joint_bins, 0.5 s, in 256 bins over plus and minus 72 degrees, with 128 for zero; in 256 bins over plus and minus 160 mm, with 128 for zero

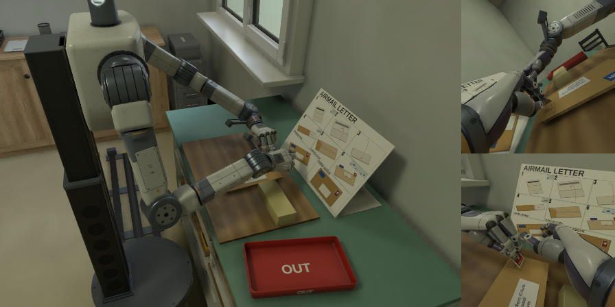R joints 2 14 -11 100 39 -41 11, 554 -114 72, 21 56 -80, 96 1 26, 40, tips 65 64 107, 27 122 115, 6 115 127, -14 64 115, -23 46 89. L joints 47 21 -78 58 -22 46 66, 541 -58 66, 4 -69 -72, -4 72 -69, 0, tips 15 -39 124, 24 -51 125, 6 -50 124, -10 -43 56, -22 -42 51. Torso joints 791. Base. Camera 58 -1005 854, 27 76 -60, 95 -32 2

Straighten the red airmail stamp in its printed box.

128 128 128 128 128 128 128 32 120 127 127 122 102 142 127 99 135 128 130 128 123 152 123 128 128 128 128 128 128 128 0 128 128 128 128 128 128 128 128 128 128 128 128 128 128 128 128 128 128 128
